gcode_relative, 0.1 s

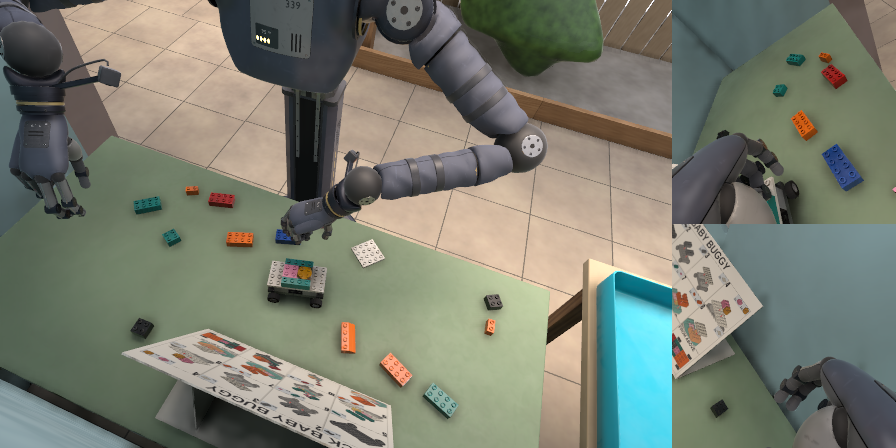R 527 -201 334, 1 0 -100, 94 35 1, 44, tips 15 17 124, 24 76 125, 6 77 125, -10 41 66, -21 39 60. L 330 130 113, 0 0 -100, -27 96 0, 46, tips 15 -4 123, 15 -85 121, 6 -44 74, -10 -41 66, -21 -39 59. Base. Camera 831 290 883, -58 -11 -81, -29 96 8

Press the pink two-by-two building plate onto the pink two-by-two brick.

T2 G91 G1 X-21.8 Y-0.5 Z-8.5 A0.0 B0.0 C1.5 S31.1
T2 M100 (thumb) 0.6 -3.3 -4.3
T2 M100 (index) 0.5 3.0 -1.4
